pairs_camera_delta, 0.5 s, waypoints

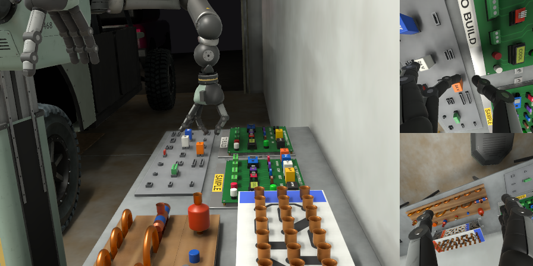R -248 -128 783, 6 96 27, 37 -27 89, 126, tips 0 -75 145, 23 74 147, 0 74 147, -23 74 147. L 35 -11 1394, 6 96 27, 91 6 -42, 20, tips 0 20 144, 23 -89 139, 0 -18 146, -23 -92 138. Base. Camera 448, -6 -96 -27

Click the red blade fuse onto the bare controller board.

R: position x=+1 y=+1 z=-1 thumb thumb_x=+0 thumb_y=+0 thumb_z=+0 index index_x=+0 index_y=+0 index_z=+0 middle middle_x=+0 middle_y=+0 middle_z=+0 ring ring_x=+0 ring_y=+0 ring_z=+0 | L: position x=-143 y=+30 z=-14 rotation rx=-0.8 ry=-18.1 rz=-5.2 grip=+3 thumb thumb_x=+0 thumb_y=+1 thumb_z=+0 index index_x=+0 index_y=-13 index_z=-9 middle middle_x=+0 middle_y=-1 middle_z=+0 ring ring_x=+0 ring_y=-9 ring_z=-8 | base forward=+0 left=+0 turn_left=+0.0
